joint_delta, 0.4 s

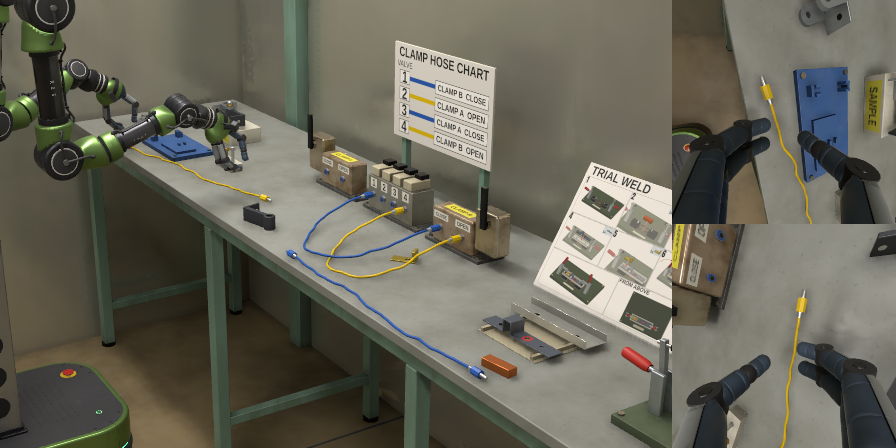R joints 0 -6 114 14 -44 146, 581 -215 101, 48 -12 -87, -82 -42 -39, 28, tips 0 -23 145, 12 22 146, -12 22 146. L joints 27 -17 125 36 -53 130, 474 352 100, 43 10 -90, 89 -21 41, 29, tips 0 23 145, 12 -23 146, -12 -22 147. Torso joints 680. Base. Camera -691 -2797 976, 49 80 -35, 85 -52 0

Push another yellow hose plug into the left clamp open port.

R561625388491322593501t500500500i500500500m500501500 L488602424327392729501t500500500i500500500m500500500 B500500500
